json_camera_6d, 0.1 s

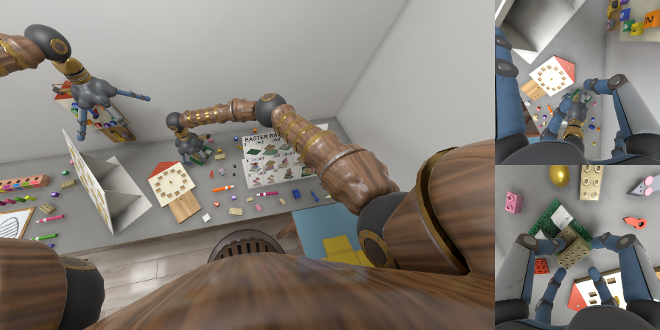R -301 -51 956, 1 47 88, -49 77 -41, 72, tips 0 -45 179, 49 0 179, 0 46 179, -49 0 179. L -538 -190 694, 0 49 87, -76 -57 32, 40, tips 0 30 179, 144 0 159, 0 -30 178, -146 0 158. Base. Camera 855, 0 -49 -87
{"right": {"position": [-0.301, -0.051, 0.956], "rotation": [0.872, 0.425, -0.242, -0.489, 0.772, -0.406], "gripper": 0.072, "thumb": [0.000, -0.045, 0.179], "index": [0.049, 0.000, 0.179], "middle": [0.000, 0.046, 0.179], "ring": [-0.049, 0.000, 0.179]}, "left": {"position": [-0.538, -0.190, 0.694], "rotation": [-0.651, 0.659, -0.376, -0.759, -0.568, 0.318], "gripper": 0.040, "thumb": [0.000, 0.030, 0.179], "index": [0.144, 0.000, 0.159], "middle": [0.000, -0.030, 0.178], "ring": [-0.146, 0.000, 0.158]}, "base": [0.000, 0.000, 0.000]}

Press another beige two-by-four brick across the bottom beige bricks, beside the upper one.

{"right": {"position": [-0.300, -0.058, 0.943], "rotation": [0.872, 0.425, -0.242, -0.489, 0.772, -0.407], "gripper": 0.071, "thumb": [0.000, -0.046, 0.178], "index": [0.046, 0.000, 0.179], "middle": [0.000, 0.046, 0.178], "ring": [-0.045, 0.000, 0.179]}, "left": {"position": [-0.523, -0.185, 0.704], "rotation": [-0.645, 0.664, -0.378, -0.765, -0.562, 0.316], "gripper": 0.064, "thumb": [0.000, 0.044, 0.179], "index": [0.147, 0.000, 0.156], "middle": [0.000, -0.044, 0.178], "ring": [-0.146, 0.000, 0.158]}, "base": [0.000, 0.000, 0.000]}
